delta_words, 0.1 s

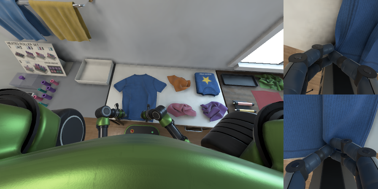R 38 797 141, 0 100 0, 100 0 -8, 0, tips 0 -5 145, 12 7 147, -12 6 146. L -167 798 149, 0 100 0, 98 0 18, 0, tips 0 4 144, 12 -4 147, -12 -3 146. Base. Head 3 66. Camera 1600, 0 91 41, 100 0 0

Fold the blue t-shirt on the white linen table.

R right 0 open 15t500484500i500513499m500514500 L right 0t500477486i500521488m500519489 B500500500
